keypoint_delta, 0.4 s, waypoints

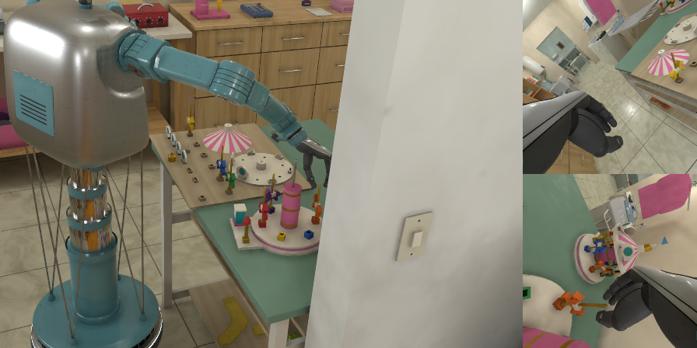R 236 920 1572, 14 86 -49, 97 -3 23, 22, tips 15 28 125, 21 65 126, 4 66 125. L -384 864 2332, 3 100 3, -96 3 -29, 18, tips 15 -30 124, 21 -63 125, 4 -63 125. Base. Camera 1084, 4 50 87, 100 -7 0

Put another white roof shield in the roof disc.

R478390515512503503509504513t500500500i500500500m500500500 L500500500495501499504500501t500500500i500500500m500500500 B500500500
